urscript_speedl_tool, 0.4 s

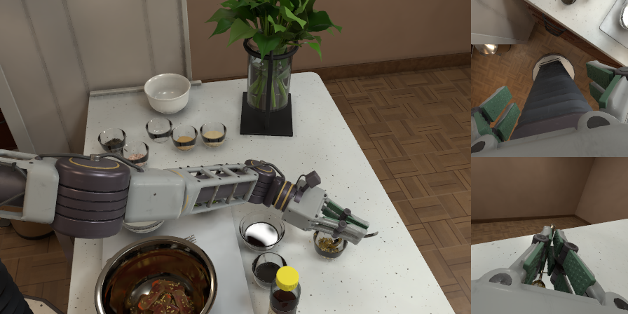R 249 756 575, 89 21 -40, -42 9 -90, 6. L -557 504 826, 0 100 0, 83 0 -56, 112. Camera 851, 0 69 72, 100 0 0

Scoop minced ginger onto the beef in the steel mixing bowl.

speedl(in_tool([-0.015, 0.008, 0.010, 0.49, -0.35, 0.29]), a=5) # right
rq_move(255) # right
speedl(in_tool([-0.001, 0.001, 0.000, 0.00, 0.00, 0.00]), a=5) # left
rq_move(0) # left
